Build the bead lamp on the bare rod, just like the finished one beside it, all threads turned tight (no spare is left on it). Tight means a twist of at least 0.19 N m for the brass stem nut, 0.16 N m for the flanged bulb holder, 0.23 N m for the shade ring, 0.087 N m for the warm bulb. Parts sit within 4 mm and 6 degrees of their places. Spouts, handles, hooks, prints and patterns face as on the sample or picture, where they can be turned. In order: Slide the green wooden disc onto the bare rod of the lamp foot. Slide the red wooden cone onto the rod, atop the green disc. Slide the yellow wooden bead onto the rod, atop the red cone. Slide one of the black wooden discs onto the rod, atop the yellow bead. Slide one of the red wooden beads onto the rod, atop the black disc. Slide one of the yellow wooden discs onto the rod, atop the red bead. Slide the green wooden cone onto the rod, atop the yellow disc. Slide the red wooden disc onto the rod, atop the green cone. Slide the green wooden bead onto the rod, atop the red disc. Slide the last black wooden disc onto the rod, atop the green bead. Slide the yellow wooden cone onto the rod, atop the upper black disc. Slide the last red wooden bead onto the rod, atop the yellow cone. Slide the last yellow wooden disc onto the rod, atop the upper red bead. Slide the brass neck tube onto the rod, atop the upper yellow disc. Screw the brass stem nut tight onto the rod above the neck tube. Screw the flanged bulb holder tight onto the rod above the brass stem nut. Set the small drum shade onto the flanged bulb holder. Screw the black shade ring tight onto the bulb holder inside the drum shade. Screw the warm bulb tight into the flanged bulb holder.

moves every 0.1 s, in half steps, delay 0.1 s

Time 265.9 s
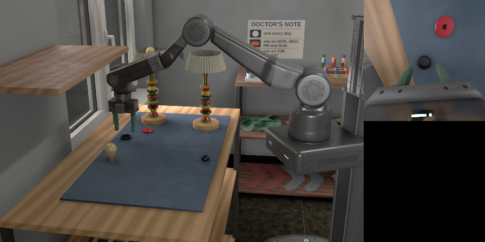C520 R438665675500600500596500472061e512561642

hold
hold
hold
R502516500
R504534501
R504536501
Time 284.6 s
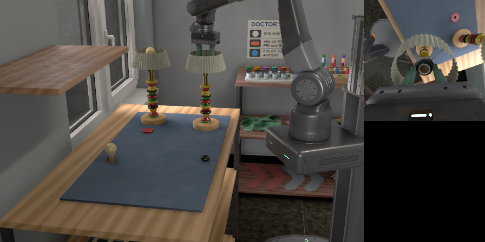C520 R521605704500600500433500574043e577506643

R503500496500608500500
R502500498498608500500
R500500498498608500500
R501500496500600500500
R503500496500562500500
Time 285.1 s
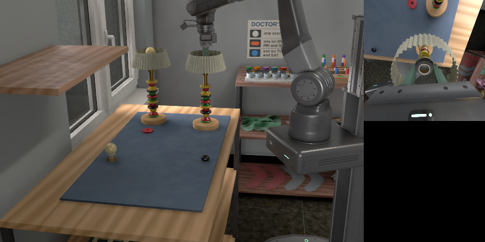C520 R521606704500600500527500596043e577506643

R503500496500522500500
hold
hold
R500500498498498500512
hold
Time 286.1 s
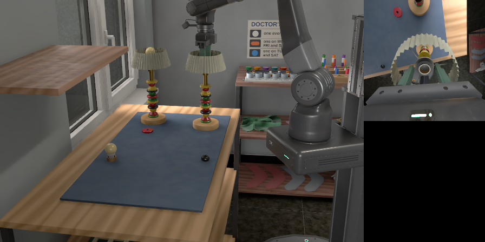C520 R521606704500600500537500593055e577506643

R500492498500454500500
R500496498500414500500
R500498498500396500500
R502498498500392502500
R502498498500392502500
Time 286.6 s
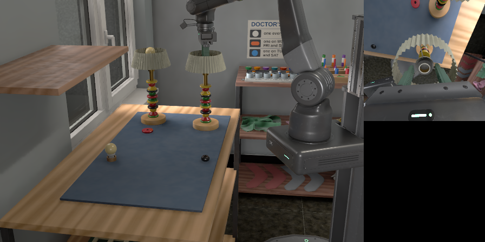C520 R520604704500600500463500593055e578506643

R502498498500392500500
R500500498500392500500
R500500498500392500500
R502498498500392500500
R503498496500392500500
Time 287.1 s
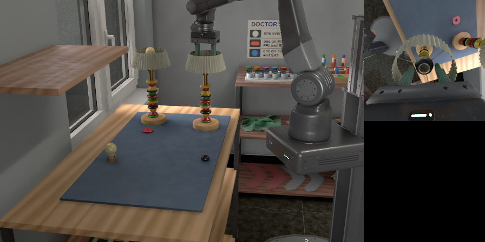C520 R521604704500600500401500515055e578506643

R500498498500392500500
R500500498500392500500
R502500498500392500500
R502498498500392500500
R502498498500392500500
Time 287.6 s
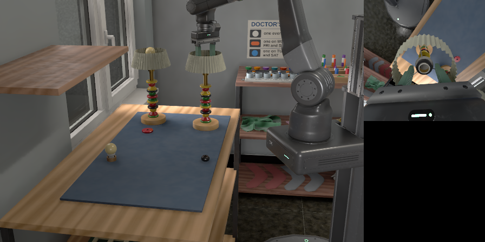C520 R521604704500600500436500423055e577506643

R500498498500392500500
R500498498500392500500
R500498498500392502500
R502500498500392502500
R502500498502392500500
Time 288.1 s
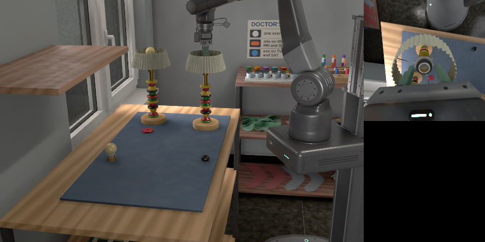C520 R521604704500600499534499406055e577506643

R500498498502392500500
R501498496500392500500
R502500498500392500500
R502502498500392500500
R502502498500392500500
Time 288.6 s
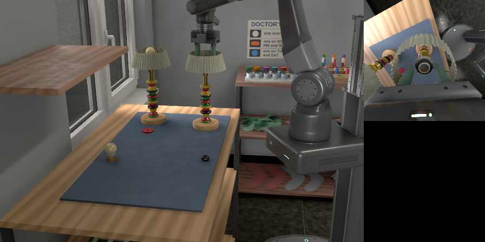C520 R521605704500600500598500481055e577506643

R500502498500392500500
R500502498500392500500
R502500498500400500500
R503500496500438502500
R502500498500478502500
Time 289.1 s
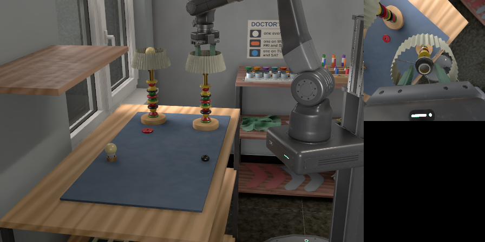C520 R521605704500600500577500564055e577506643

hold
R500498498500500500482
hold
hold
hold
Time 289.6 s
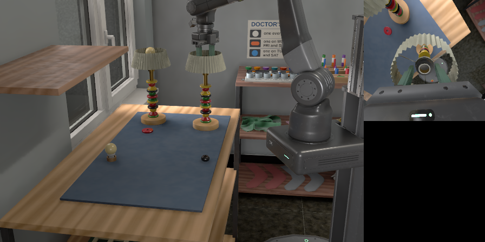C520 R521605704500600500576500565055e577506643

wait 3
R500498498500500500492
hold
hold
R500500498500546500500
R500502498500592500500
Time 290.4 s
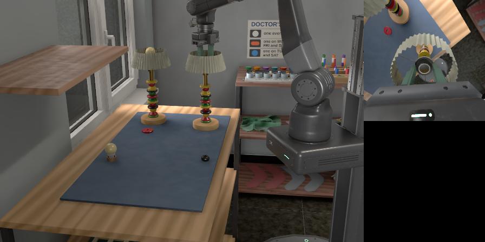C520 R521605704500600499584500554043e577506643

R500502498500608500500
R500502498500608498500
R502502498500608498500
R502502498500608500500
R502502498500608498500
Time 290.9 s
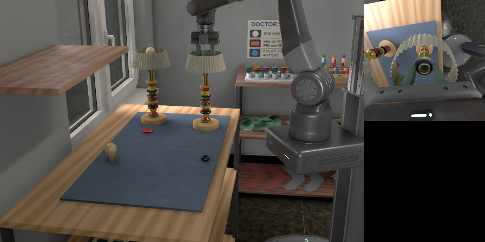C520 R520605704499600500589501455043e577506643

R502502498500608498500
R502502498500608500500
R502502498498608500500
R502504498498608498500
R503504496498608498500
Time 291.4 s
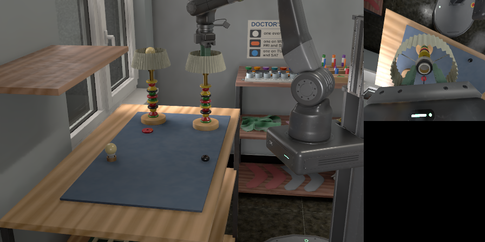C520 R520606704500600500508500400043e577506643

R503506496498608500500
R503506496498608500500
R503508496498608500500
R503508496498608500500
R503510496498608500500
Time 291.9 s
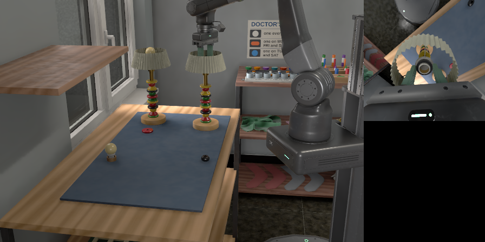C520 R520606704500600500418500442043e577506643

R503510496498608500500
R501512496498608500500
R501512496500606502500
R501514496500592502500
R500514498500572500500
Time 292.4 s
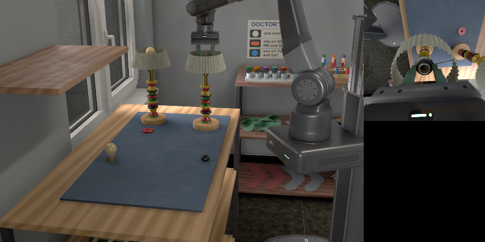C520 R521606704500600500407500538043e577506644

R500516498500564500500
R500516498500564502500
R500516498500564500500
R500516498500564500500
R500516498500564500500
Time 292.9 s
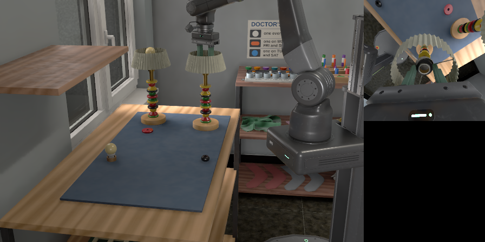C520 R521606704500600500436500577043e577506644

R502516498500560500500
R500516498500540500500
hold
hold
R500506498
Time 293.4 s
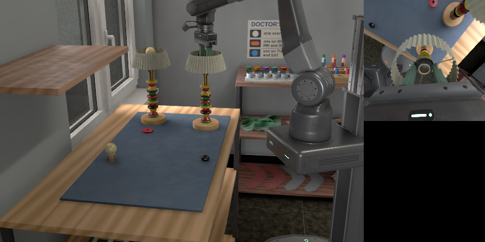C520 R521606704500600500457500590043e577506644

R500498498500508500514
R502496498
R502496498
hold
hold
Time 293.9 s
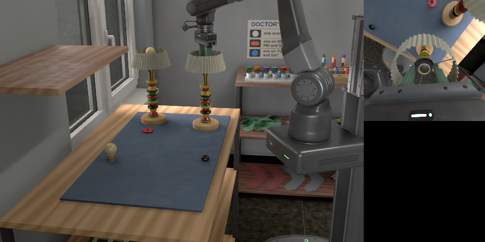C520 R521605704500600500460500592057e577506643

hold
hold
hold
R500480498
R500458498
R501442496
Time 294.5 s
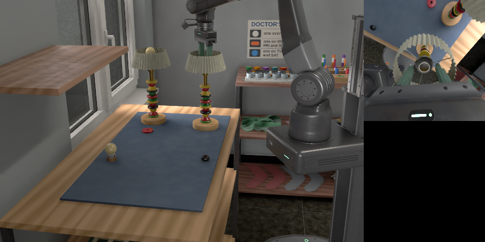C520 R520601704500600500460500592057e579505642

R495440493499500504496
R472454473497498508500
R448476451494496511500
R432494434494494513500
R428504425493494515500
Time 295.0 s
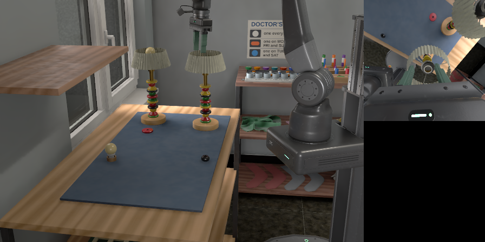C520 R510591695493600496458500591053e580504638

R430518421493492515500
R434534422494490513500
R439550427494490513500
R445560432494492513500
R450566437492494513500
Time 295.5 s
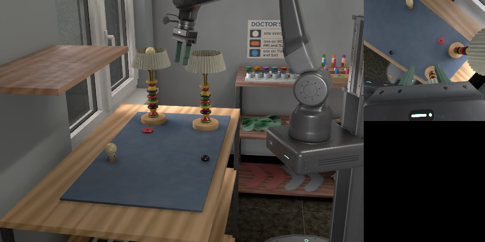C520 R491604673480597489450500586053e574506635

R450570439492496511500
R447570442494500511500
R445568444494502511500
R443566444494502511500
R441564443494504509500
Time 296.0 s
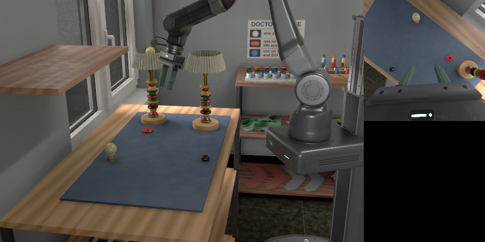C520 R475623657471594483450501587053e560511634

R436560445496506510500
R432556444496506511500
R432554444494508511500
R430552446494508509500
R426548445496508510500
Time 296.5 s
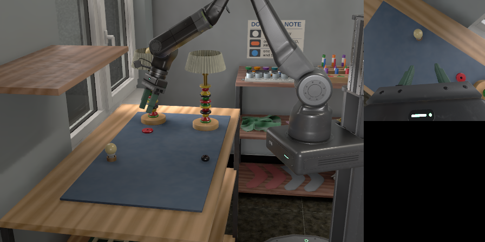C520 R457638643463591481455500589053e543521630

R424546445496510511500
R424542445496510511500
R426540445496510511500
R431536450496510510500
R440530457497508508500
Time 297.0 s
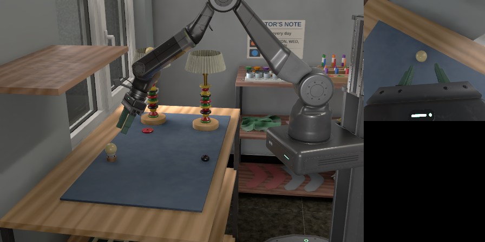C520 R436650628453587482464500593053e529534623

R458518471497506506500
R476510484
R491502492499502504500
R499500496
hold
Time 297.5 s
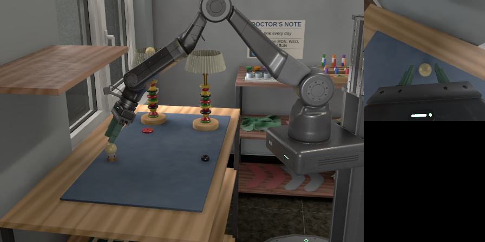C520 R430653624450585482467500594053e525538620

R502498500
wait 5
R502498502
hold
hold
hold
R502510498
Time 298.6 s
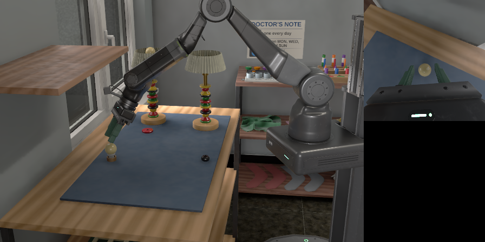C520 R430653624450585482467500594053e525538620

R502526500
R502540500
R502544500
R502536500
R502520500
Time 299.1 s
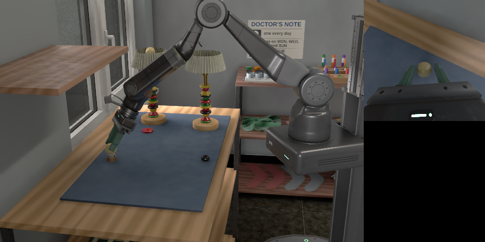C520 R430663624450585482467500594053e520544621

R502508498
hold
hold
R502496500500500500497
hold
hold
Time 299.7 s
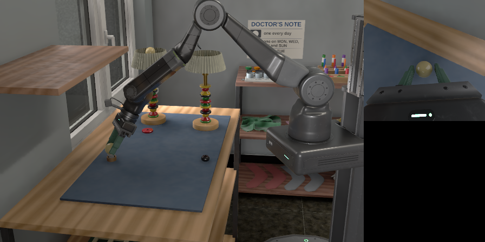C520 R430664624450585482467500594053e520544621

hold
hold
R502498498500500500497
hold
R502498500500500500497
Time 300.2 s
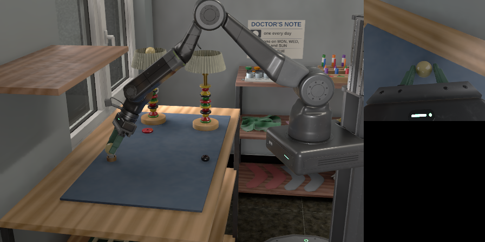C520 R430664624450585482467500594047e520544620

hold
R502500500500500500497
hold
R502500498500500500497
hold
hold
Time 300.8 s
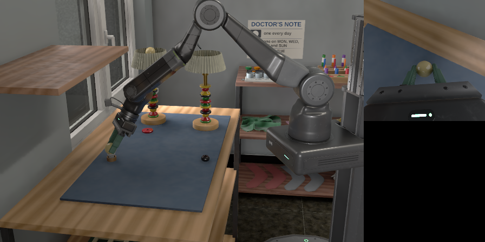C520 R430664624450585482467500594040e520545621

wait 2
R500480498
R506460501500498500500
R528448517
R553448533500496500500
R568440544500492500500
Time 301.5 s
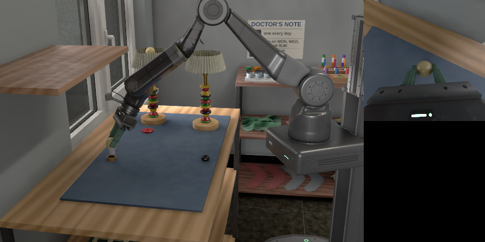C520 R435655628450585481465500594040e526536623

R573434547500490500500
R571428549500490500500
R569426548500490498500
R567424546500488498500
R565422546500488500500
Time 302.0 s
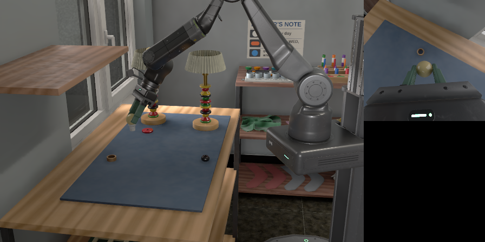C520 R453637640452585477457500590040e545520631

R563420549500486500500
R561420549500486500500
R561420549500486500500
R561420549500484498500
R560422553500484498500
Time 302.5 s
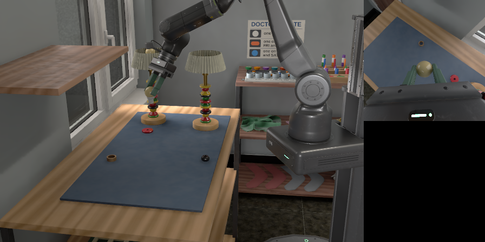C520 R471613655456585470444500583040e564509636

R558422554500484500500
R558422554500482500500
R559426557500482500500
R561430561500482500500
R562434563500482498500
